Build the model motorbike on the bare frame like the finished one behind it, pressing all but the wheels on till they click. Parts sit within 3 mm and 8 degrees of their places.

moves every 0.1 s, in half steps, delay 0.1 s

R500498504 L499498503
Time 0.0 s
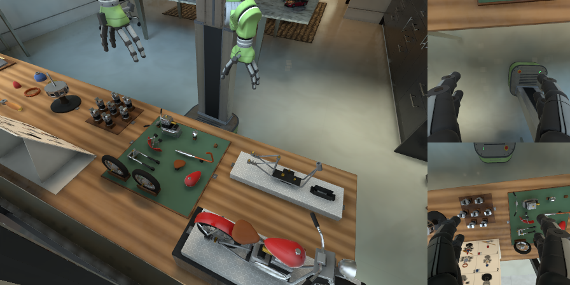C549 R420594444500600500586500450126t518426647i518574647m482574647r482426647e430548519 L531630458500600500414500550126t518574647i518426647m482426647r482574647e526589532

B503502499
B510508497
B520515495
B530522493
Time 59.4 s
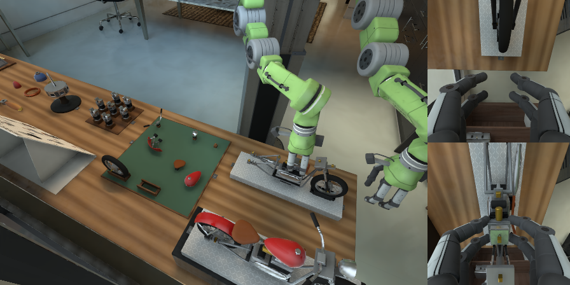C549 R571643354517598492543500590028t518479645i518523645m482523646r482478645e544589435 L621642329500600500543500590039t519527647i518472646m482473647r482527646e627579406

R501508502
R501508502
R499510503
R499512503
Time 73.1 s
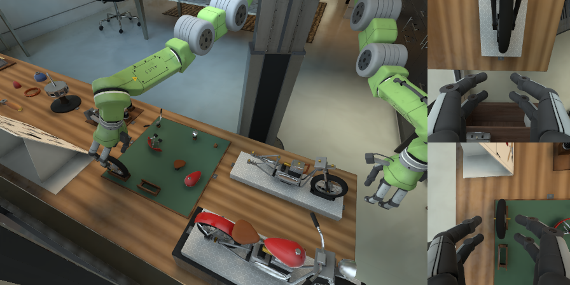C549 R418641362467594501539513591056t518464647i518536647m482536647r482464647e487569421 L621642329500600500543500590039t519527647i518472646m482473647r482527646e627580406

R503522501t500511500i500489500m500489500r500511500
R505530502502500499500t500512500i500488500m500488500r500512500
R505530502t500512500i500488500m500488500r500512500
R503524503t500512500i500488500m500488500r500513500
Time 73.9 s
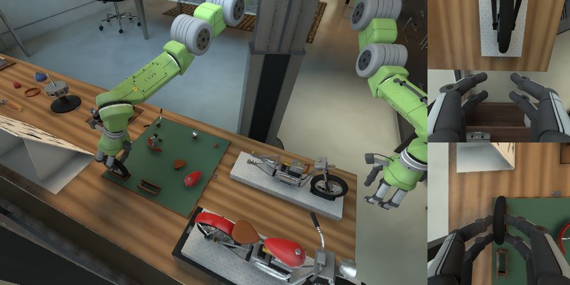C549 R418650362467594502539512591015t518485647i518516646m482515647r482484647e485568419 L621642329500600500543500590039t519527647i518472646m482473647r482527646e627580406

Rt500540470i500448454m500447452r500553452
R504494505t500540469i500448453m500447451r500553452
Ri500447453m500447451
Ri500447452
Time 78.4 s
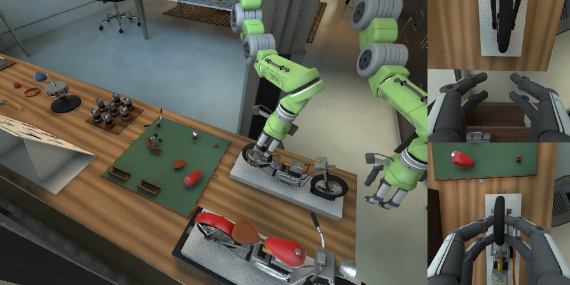C549 R543639368475597499540512591011t519488644i518515645m482514645r482487645e542590444 L621642329500600500543500590039t519527647i518472646m482473647r482527646e627579406

hold
hold
hold
R501502502504500499500
R500506500506498498500m500446449r500551453
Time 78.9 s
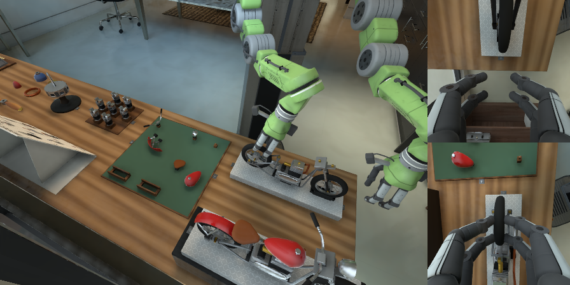C549 R543640368475597499540511591011t519488644i518515645m482514645r482487645e542589443 L621642329500600500543500590039t519527647i518472646m482473647r482527646e627579406

R500508500
R501512502
R501514502
R500514504
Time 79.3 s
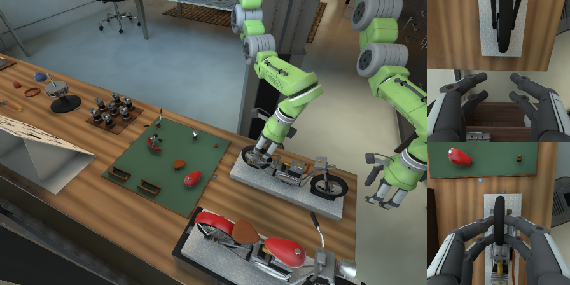C549 R543642368476597501540509591011t519488644i518515645m482514645r482487645e542590442 L621642329500600500543500590039t519527647i518472646m482473647r482527646e627579406

R500512504
R501514502
R500514500
R499512503
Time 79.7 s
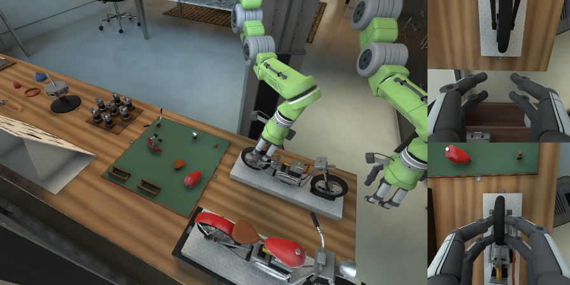C549 R543645368476597501540509591011t519488644i518515645m482514645r482487645e542591442 L621641329500600500543500590039t519527647i518472646m482473647r482527646e627579406

R499512503
R499510503
R500504504
R500498504
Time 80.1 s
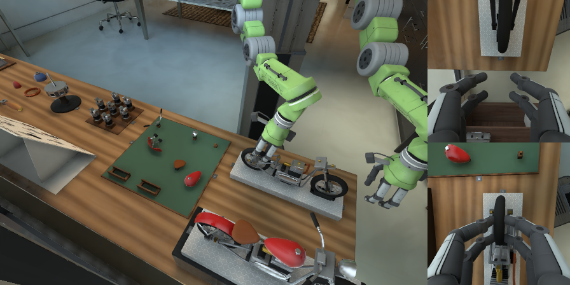C549 R543645368476597501540509591011t519488644i518515645m482514645r482487645e542591442 L621642329500600500543500590039t519527647i518472646m482473647r482527646e627579406

hold
R499498503
hold
hold
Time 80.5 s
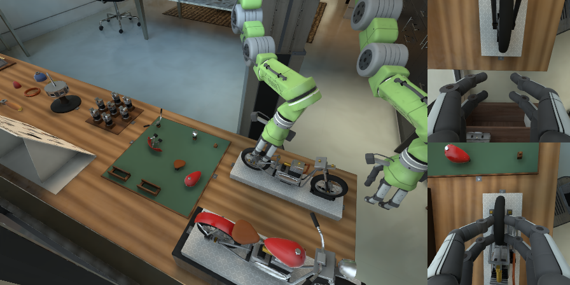C549 R543645368476597501540509591011t519488644i518515645m482514645r482487645e542591442 L621642329500600500543500590039t519527647i518472646m482473647r482527646e627579406

Rt500530481i500455467m500454465r500543468
Rt500511495i500482493m500481492r500518493
Rt500499500i500500501m500500501r500500501
Rt500499500i500501500m500501500r500499500
Rt500499499i500501499m500501499r500499499
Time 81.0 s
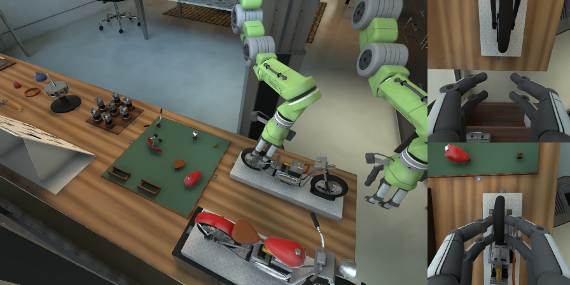C549 R543644368476597501540509591014t519485645i518516646m482516647r482485646e542591442 L621642329500600500543500590039t519527647i518472646m482473647r482527646e627579406

Rt500499499i500501499m500501499r500499499
R499500503t500498500i500502500m500502500r500498500
Rt500498500i500502500m500502500r500498500
hold
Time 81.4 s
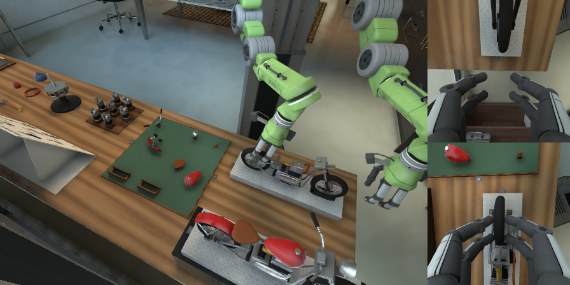C549 R543645368476597501540509591020t519482645i518519645m482519646r482482646e542591443 L621642329500600500543500590039t519527647i518472646m482473647r482527646e627579406

Rt500499500m500502500r500497500
Rt500497502i500502501m500502501r500497501
Rm500502501r500497501
Rt500497501i500502501
Rt500496501i500504501m500503500r500496501
Rt500494500i500506500m500506500r500493500
Rr500494500
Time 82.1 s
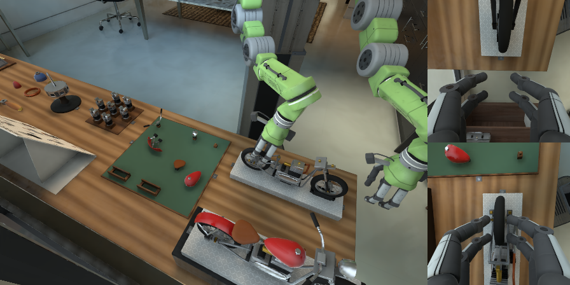C549 R543645368476597501540509591030t519477647i518523646m482523647r482477647e542591443 L621642329500600500543500590039t519527647i518472646m482473647r482527646e627579406

Rt500496500i500504500
hold
hold
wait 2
R501474502t500499500i500501500m500501500r500499500
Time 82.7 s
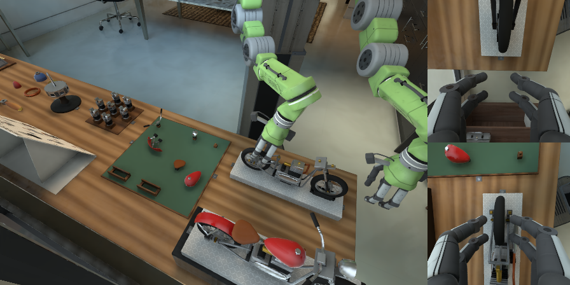C549 R543645368476597501540509591038t519473647i518527646m482527647r482473647e542591443 L621642329500600500543500590039t519527647i518472646m482473647r482527646e627579406

R495452504
R475456508500498496500
R448472514503496490500e475480508 Le500494494
R416486520504496488500
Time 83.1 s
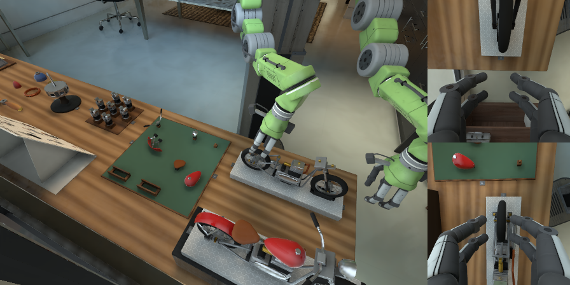C549 R537636369479598501539507592039t519472647i518528646m482527647r482472647e539587444 L621642329500600500543500590039t519527647i518472646m482473647r482527646e627579406

R389498524503494486500
R377504526503492486500
R375506527505492485500
R377508526505492485500
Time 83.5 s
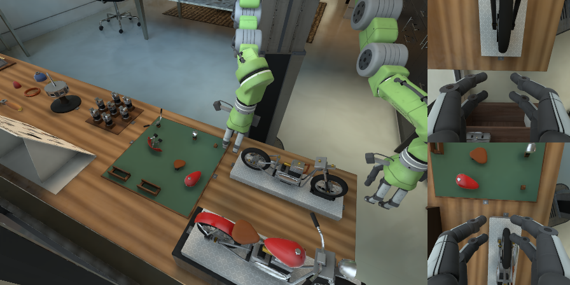C549 R512637374491600503534500594039t519472647i518528646m482528647r482472647e529587448 L621642329500600500543500590039t519527647i518472646m482473647r482527646e627579406

R378510524503492486500
R379514526503492486500
R380518528505492485500
R380522528506492483500
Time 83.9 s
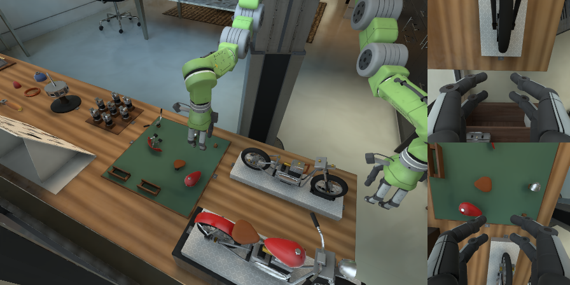C549 R486640379503600506528493596039t519472647i518528646m482528647r482472647e517585445 L621642329500600500543500590039t519527647i518472646m482473647r482527646e627579406

R381528525506492483500
R383536524505490481500
R391542523507490480500
R410540518506490483500
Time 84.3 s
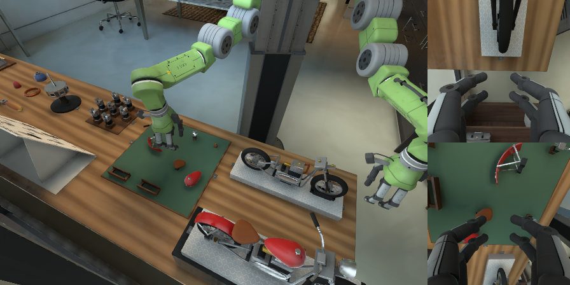C549 R460649384519597513519484597039t519472647i518528646m482528647r482472647e498579436 L621642329500600500543500590039t519527647i518472646m482473647r482527646e627580406

R430534514504492483500e419474458 Le501494497
R449532513504494488500e432476462 Le500492496
R472530511504496494500e458492476 Le501492497
R493526509e485508489
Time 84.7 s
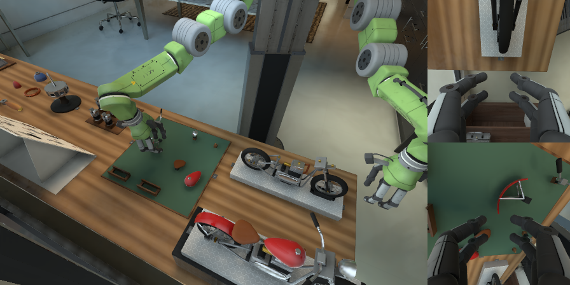C549 R448656387529594518512478597039t519472647i518528646m482528647r482472647e483574428 L620642329500600500543500590039t519527647i518472646m482473647r482527646e627579406

R502514506e497508497
Re501506497 Le500488494
hold
hold
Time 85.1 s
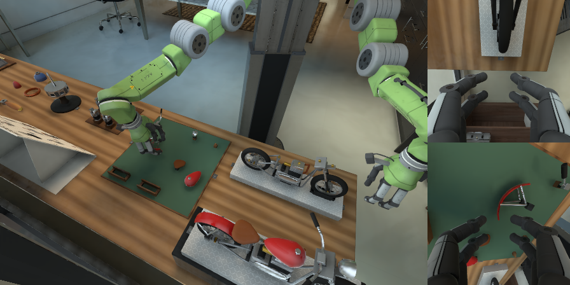C549 R448658387528594518512478597039t519472647i518528646m482528647r482472647e483576429 L621641329500600500543500590039t519527647i518472646m482473647r482527646e627579406

hold
R503498503
Rt500501500i500499500m500498500r500501500
R508506503t500505500i500495500m500495500r500505500
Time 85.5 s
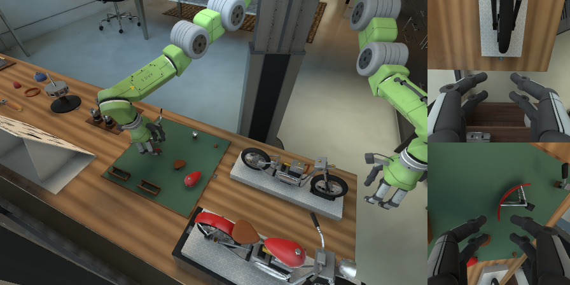C549 R448659387528594518512478597039t519472647i518528646m482527647r482472647e483576429 L621642329500600500543500590039t519527647i518472646m482473647r482527646e627579406

R512518504499502503500m500495500
R514526508t500505500i500495500m500495500r500505500
R514528509t500505500i500495500m500495500r500505500
R512524508t500505500i500495500m500495500r500505500
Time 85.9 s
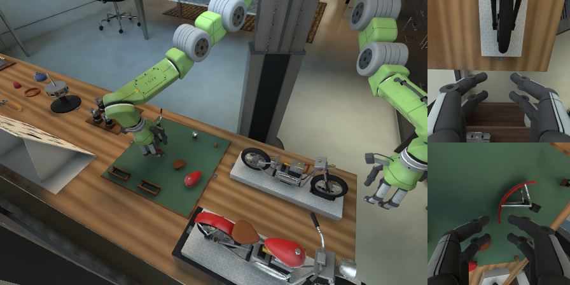C549 R450664388527595517513478597027t519478647i518522646m482522647r482478647e485579430 L621642329500600500543500590039t519527647i518472646m482473647r482527646e627579406

R509516507t500505500i500495500m500495500r500505500
R504506505t500505500i500495500m500495500r500505500
Rt500505500i500495500m500495500r500505500
Rt500505500i500495500m500494500r500505500
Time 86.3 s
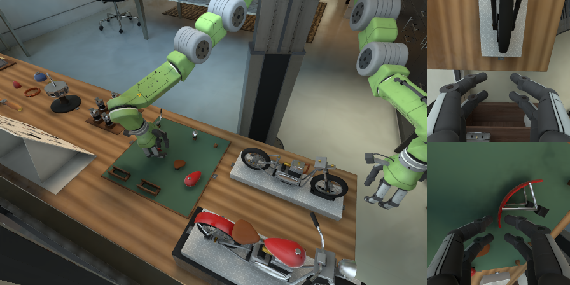C549 R451667388527595517513478597015t519485647i518516646m482516647r482484647e485581430 L621642329500600500543500590039t519527647i518472646m482473647r482527646e627579406

Rt500505500i500495500m500494500r500505500
Rt500505500i500495500m500494500r500505500
Rt500505500i500495500m500494500r500505500
Rt500505500i500495500m500494500r500505500
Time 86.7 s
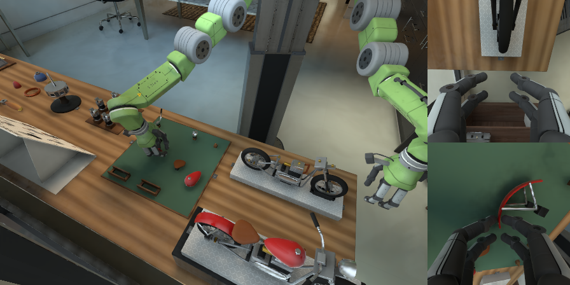C549 R451667389527595517513478597003t519491647i518511647m482509647r482489647e485581430 L621642329500600500543500590039t519527647i518472646m482473647r482527646e627579406

R506496504t500505500i500495500m500495500r500505500
Rt500501499i500498499m500497499r500504499
R506496504t500511494i500482491m500483491r500516492
Rt500521487i500469480m500470480r500529481
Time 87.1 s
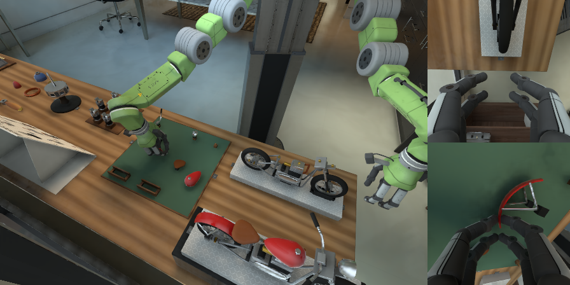C549 R451667389527595517513478597000t519493646i518509647m482505647r482493646e486581430 L621642329500600500543500590039t519527647i518472646m482473647r482527646e627579406

Rt500527483i500463474m500464473r500536474
Ri500464475r500535475
hold
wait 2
R503474503498500505500 L484488513
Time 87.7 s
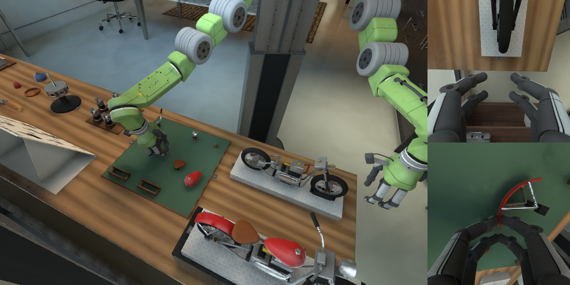C549 R451667389527595517513478597000t519494646i518508646m482504645r482494645e486581430 L621642329500600500543500590039t519527647i518472646m482473647r482527646e627579406

R503454501492500514500 L464476523498502501500
R503456497486502529500 L455466528498506501500
R503462492478504543500 L453462529497508499500
R506466487473504551500 L449456529497510499500
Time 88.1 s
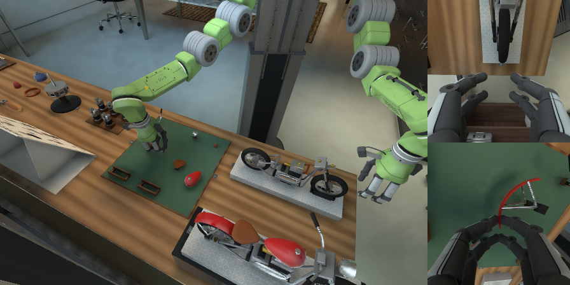C549 R451660387512599509517489598000t519494646i518508646m482504645r482494645e498591440 L613636333500600499546501589039t519527647i518472646m482473647r482527646e623584410

R504464477466504567500 L435446532497514499500
R504460466458504581500 L422434537496518500500
R508456460452504587500 L415428542497520499500
R517456457450504586500 L413428542497520497500
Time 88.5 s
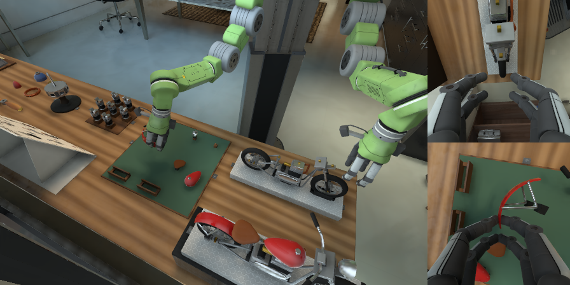C549 R450651381461590483516525595000t519494646i518508646m482504645r482494645e520606457 L598624339501600495556503583039t519527647i518472646m482473647r482527646e615584414

R536458456447504585500 L412432545497518497500
R556460457448502582500 L410438546499518496500
R587462460452500575500 L409444548500520496500
R614466466456498564500 L406450552500520496500
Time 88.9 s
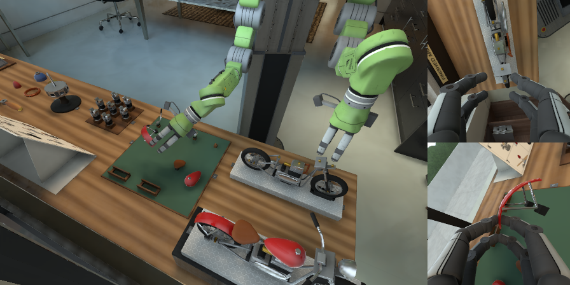C549 R457641371418541461492561579000t519494646i518508646m482504645r482494645e532615471 L578610349503600492567504574039t519527647i518472646m482473647r482527647e604577419

R626470477465496548500 L404456557501520497500
R630472486474496532500 L405462559501520497500
R629478495480496521500 L404470563502520495500
R629480501486496514500e508504493 L403478566502520495500e460402541
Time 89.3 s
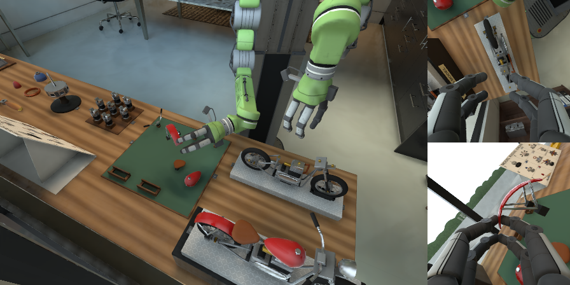C549 R483634367411504454471572563000t519494646i518508646m482504645r482494645e535617471 L556601361505600492578501563039t519527647i518472646m482473647r482527647e592568424

R630482503490498506500e518506480 L403490566503520497500
R630482503e523500472 L401502566503522497500
R630484503497500497500e528496468 L417522558503514497500
R627480500498498494500e536490465 L441536542504508499500
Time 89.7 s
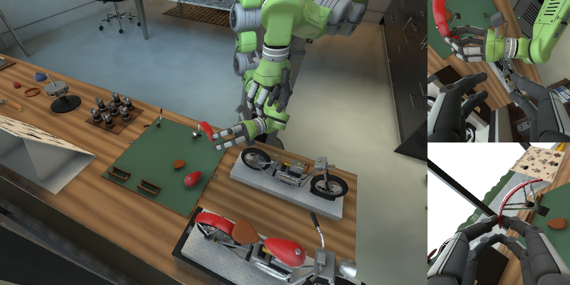C549 R511630368412498453467575558000t519495646i518508646m482504645r482494645e540617467 L535600374509599494586496551039t519527647i518472646m482473647r482527646e582556431

R618478499499498492500 L472544522
R606476497501500491500 L494540507
R584478495503500490500 L505524502
R558482495505500490500 L505506502
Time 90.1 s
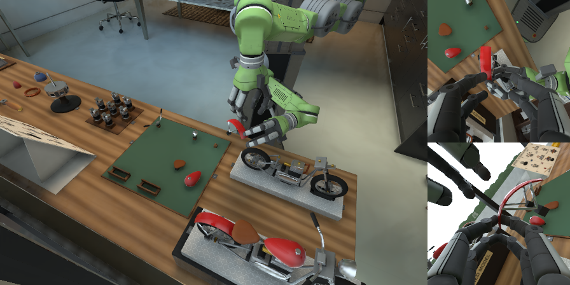C549 R534626367412503452471577557000t519494646i518508646m482504645r482494645e548614460 L529609378509599496587494549039t519527647i518472646m482473647r482527647e580560432

R531490497 L501500504500500500500
hold
R501498502
hold
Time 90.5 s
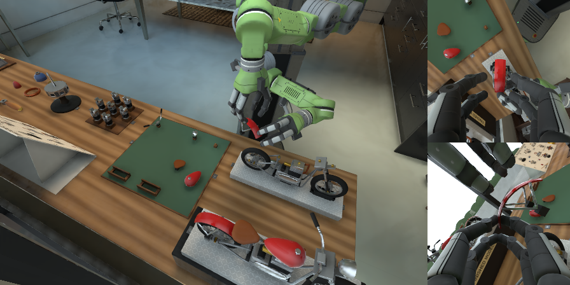C549 R540625366412507452474577559000t519494646i518508646m482504645r482494645e550613458 L529610378509599496587494549039t519527647i518472646m482473647r482527647e580560432

hold
hold
L505498502
R502500499 L507498502
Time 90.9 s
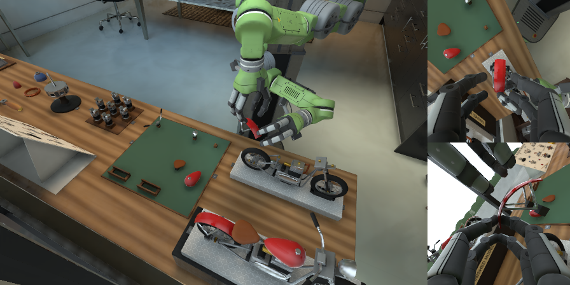C549 R540625366413507452474577559000t519494646i518508646m482504645r482494645e550613458 L529610378509599496587494549039t519527647i518472646m482473647r482527646e580560432

R500500500
hold
hold
Rt499524485
L501504504
